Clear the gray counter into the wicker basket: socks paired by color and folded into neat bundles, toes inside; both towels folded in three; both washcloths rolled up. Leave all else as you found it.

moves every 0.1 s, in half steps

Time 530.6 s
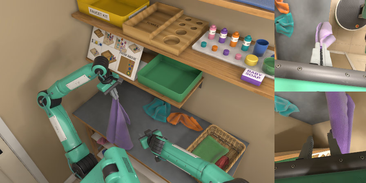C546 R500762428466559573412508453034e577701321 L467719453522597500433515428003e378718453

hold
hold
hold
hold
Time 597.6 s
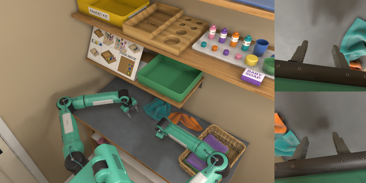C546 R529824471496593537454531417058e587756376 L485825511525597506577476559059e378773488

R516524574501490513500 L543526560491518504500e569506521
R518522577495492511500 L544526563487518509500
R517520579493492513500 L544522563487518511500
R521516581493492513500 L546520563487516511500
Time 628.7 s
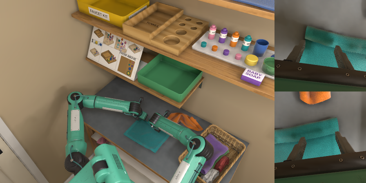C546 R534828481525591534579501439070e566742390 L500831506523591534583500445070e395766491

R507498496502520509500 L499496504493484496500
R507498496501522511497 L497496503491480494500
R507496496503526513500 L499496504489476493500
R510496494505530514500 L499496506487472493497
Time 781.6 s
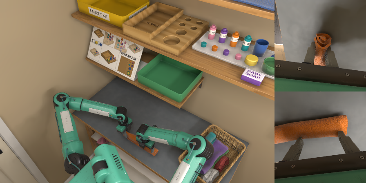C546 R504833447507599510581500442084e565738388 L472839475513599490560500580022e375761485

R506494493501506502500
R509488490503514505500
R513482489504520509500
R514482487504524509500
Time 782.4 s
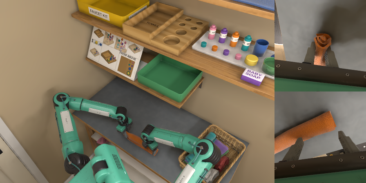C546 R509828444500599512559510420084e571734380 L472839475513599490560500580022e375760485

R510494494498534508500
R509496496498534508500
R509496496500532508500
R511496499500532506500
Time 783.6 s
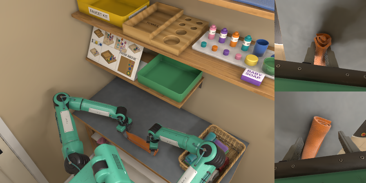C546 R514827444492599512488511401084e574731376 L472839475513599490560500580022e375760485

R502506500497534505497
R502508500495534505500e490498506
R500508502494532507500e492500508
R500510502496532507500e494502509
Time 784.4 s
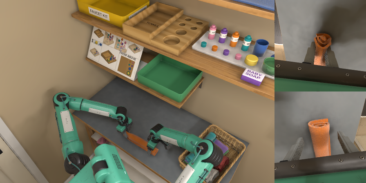C546 R514832446488599510443501418081e571731378 L472839475513599490560500580022e375760485

hold
hold
hold
R499508498500500500492
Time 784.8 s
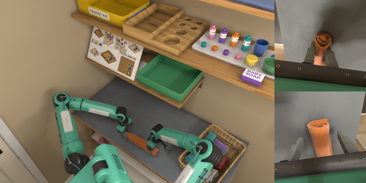C546 R514832446487599509440500420081e571731378 L472839475513599490560500580022e375760485

R499518498500500500486
R500524498
R501522496
R501512496
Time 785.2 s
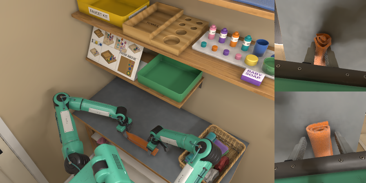C546 R514837446487599509440499420067e571734380 L472839475513599490560500580022e375760485

hold
hold
hold
R500498498500500500488
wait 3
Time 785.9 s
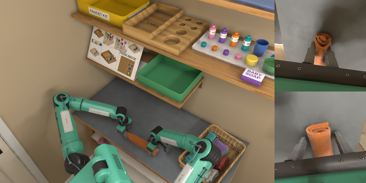C546 R514838446487599509440499420067e571734380 L472839475513599490560500580022e375760485

hold
hold
R499498498500500500489
hold
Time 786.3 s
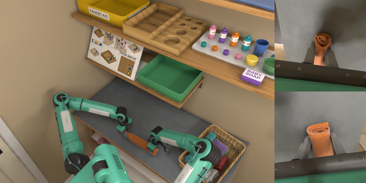C546 R514838446487599509440499420045e571734381 L472839475513599490560500580022e375760485

R499498496500500500490
hold
R498498493502500500491
R496498493
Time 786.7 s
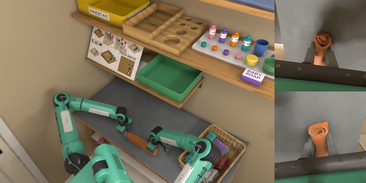C546 R513838446487599509440500420027e571733380 L472839475513599490560500580022e375760485

R496498491500500500490
R496498491500500500490
R496500493
R496500493
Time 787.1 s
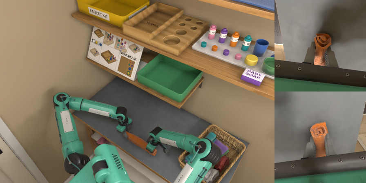C546 R513837445487599510440500420019e570733380 L472839475513599490560500580022e375760485

hold
R499502496498500500496
R499502496498500500509
R499502496500500500490
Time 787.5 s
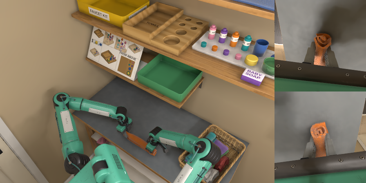C546 R512837445488599510440500420020e570732380 L472839475513599490560500580022e375760485

R499500496500500502497
hold
hold
R499502496500500500496
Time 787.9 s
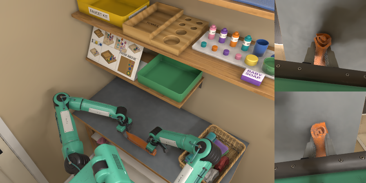C546 R512837445487599509440500420019e570733380 L472839475513599490560500580022e375760485

R499502496500500500509
hold
hold
hold
R499496496 L501496496
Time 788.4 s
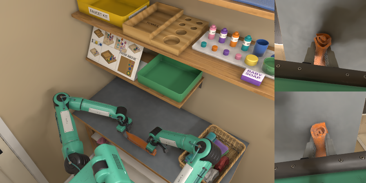C546 R512837445487599510440500420020e570732380 L472839475513599490560500580022e375760485

R503480495 L503480495
R508464494500498500500 L506462491e505480497
R510456492 L507452489500498500500
R512452493500498500500e508484477 L507452487
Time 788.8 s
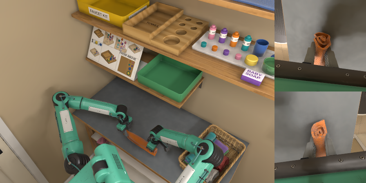C546 R513832444487599509440500420020e572730376 L473834474513599490560500580021e376757484

R512452495500498500500e506486477 L507452489500498500500
R509456496500496500500e507490479 L506456491500498500500
R505472495 L503472495
L503490497
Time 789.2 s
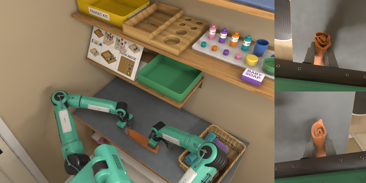C546 R516822443487599509442500419020e573727371 L475825472513599490559500581021e376754483

hold
hold
hold
hold
hold
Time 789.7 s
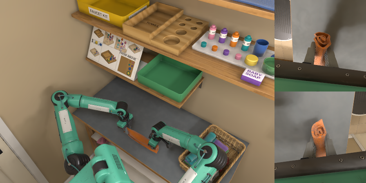C546 R516822443487599509442500419020e573727372 L475825472513599490559500581021e376754483

R512488493500498500500 L507488487500496500500
R524476485500494500497 L515476475500492500497
R534468480500490500500 L521468466502490500500
R538464479500488500500 L526464461502488500500
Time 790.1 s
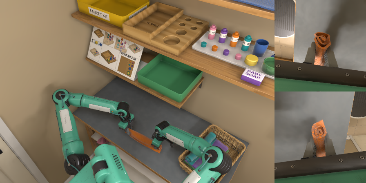C546 R520818441487599508445500416019e577727367 L478821468514599491555500584020e379751483

R545460478500486500500 L530460456500486500500e538460497
R551458478500484500500 L534456453500486500500
R555460477500484500500 L540458448500484500500
R555464479500484500500 L543464451498484500500
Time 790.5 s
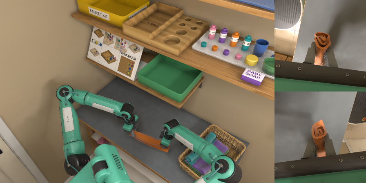C546 R531810436486599507455500411019e584728356 L485812458514599493545499589020e388742482

R534478486500490500500 L528478470498490500500e535498507
L509490490500496500500e516536520
R496498499 L496498499e506558526
Le504560524
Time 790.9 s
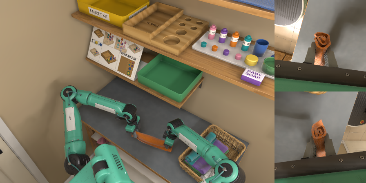C546 R535807435486599506459500409019e587728353 L489809455515599494541500591020e392747486

Le507556520
Le509560521
Le510558519
R500500498 L498500500e513558516
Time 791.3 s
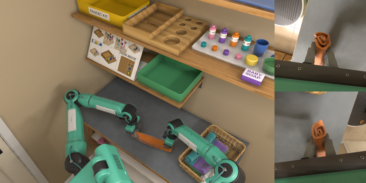C546 R535807435486599506459500409019e586728353 L489809455515599493541500591020e394759490

Le513556514
R500498498500498500497 L500498498500500500497e516554512
R518492492500492500500e506502491 L516492484500494500500e536532511
R543484484500486500500 L539484467500486500500
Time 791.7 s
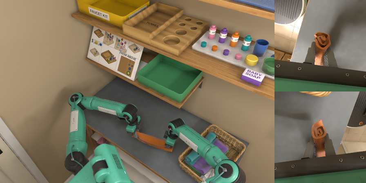C546 R537807435486599506462500408018e587729352 L490808454515599493539500592019e398769492

R561480480500480500500 L555480454500480500500
R566482482500476500500 L562480450500476500500
R565484485500476500500 L562484452500474502500
R565484489500474500500 L562484452500474500500
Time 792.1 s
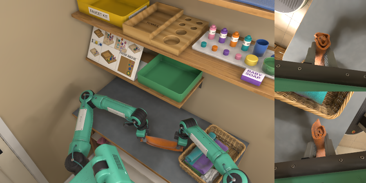C546 R553802431484599503480500402018e593733344 L505804443515599496520501598019e416764492

R568486490500474500500e517520480 L562486452500474500500
R570488493500474500500e514518485 L564486452500474500500
R567488494500474500500e513520491 L566488451500476498500
R568490499500474500500e512520495 L566490451500476498500
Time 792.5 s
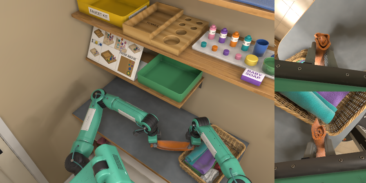C546 R568800430484599500500500400018e597737339 L520802432516599500501500600019e435758488

R567492502500476498500 L565490452500474500500
R565494504500476498500 L565492452500474500500
R563494505500474500500 L561494455500474498500
R560496507500474500500 L561494455499474498500
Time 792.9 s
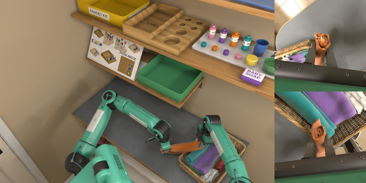C546 R581799431484599497516500401018e599741340 L533801423515599503484500599019e452753480

R557498512500474498500 L564496458498476500500
R558498517500474498500 L569498462500474500500
R561500521500474500500e495514536 L577500466500474498500
R560502525500474500500 L583500471500474498500e567492445
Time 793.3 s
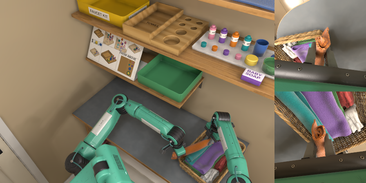C546 R597799435484599494538500407018e599745344 L551801414514599506462500593019e468750470

R559502529500474498500 L588502479500474498500
R561502530500474498500 L591502482500474498500
R559506529500472498500 L590504487500474500500
R553506528500472498500 L582506494500474500500
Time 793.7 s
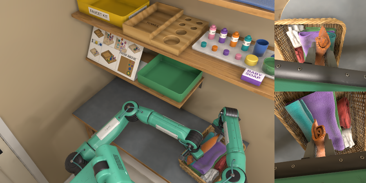C546 R609800441486599492554500416018e597749354 L569802411512599508447500585019e483750456

R545506526500474498500 L571508497499472498500
R540508522500474498500 L557508502499474498500
R531516518500480498500 L540516506500480498500
R522528512500488498500 L527528507500488498500
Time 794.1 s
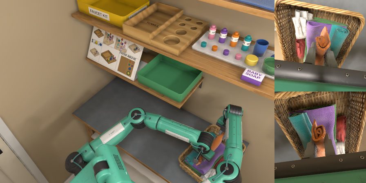C546 R619804446488599489569500427018e594754364 L583806411511599510431500573019e492753445

R515542508 L517540506
R511552505 L513552507
R507552504 L508552508
R503546503 L503548505
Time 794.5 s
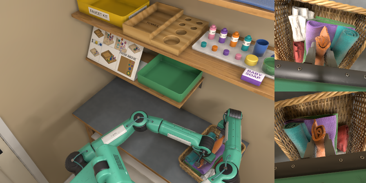C546 R622815448489599489569500428017e595760366 L587817413511599510431500572019e495759445

R500528500 L500530502
R498508500
hold
hold
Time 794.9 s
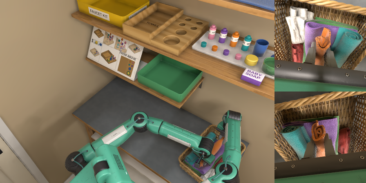C546 R622818448489599489569500428017e595762366 L587820413511599510431500572019e495761445

R496498499
hold
L496498501
R494498499 L493498502
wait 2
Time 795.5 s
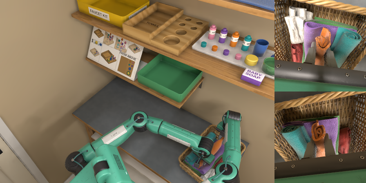C546 R622818448489599489569500428017e595762366 L586820413511599510431500572019e495761446

hold
R496504499 L498504500
R496512501e495506513 L498512500
R496518501 L496518501
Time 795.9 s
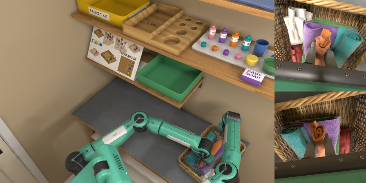C546 R622820448489599489569500428017e595762366 L586822413511599510431500572019e495762446

R494518500 L493520502
R491518502 L493518504
R490518506 L490518506
R487516509500498500500 L489516510
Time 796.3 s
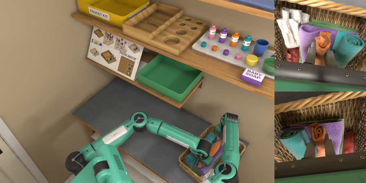C546 R621825449489599489569500428018e595764367 L585827414511599510431500572019e494764447

R487514509 L487516511
R488512507 L487514509
R488512507 L490510508
L493506504
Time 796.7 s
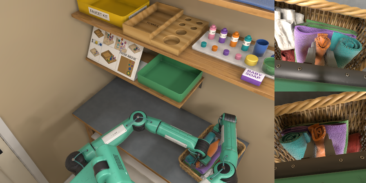C546 R619828451489599489570500428018e595765369 L583829416512599510431501572019e493765450

L496502501
hold
hold
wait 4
R496498499500500500510 L498496500500500500509
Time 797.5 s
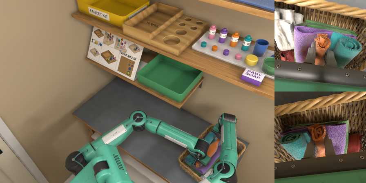C546 R619828451489599489570500428018e594765369 L583830416511599510431501572019e493766450

R499496498500500500521 L499494498500500500520
R499494498 L499494498
R499492496500500500510 L500492498500498500510
R499490496 L500492498
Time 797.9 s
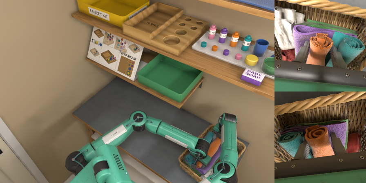C546 R619827451488599489570500428049e595765369 L584829416511599510430500572049e493765450

R501490496500500500508 L499492496500500498508
R500490498 L499490498
R499490498 L498488500
L498492500
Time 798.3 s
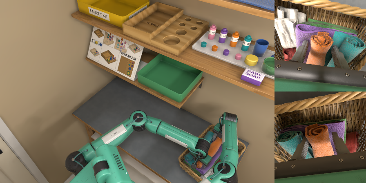C546 R619825450488599489570500428057e595764368 L584827415512599510430501572057e493764449

hold
hold
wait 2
R496478499500500500503 L496478499500500500503
R496458501500500500506 L496458499500500500506
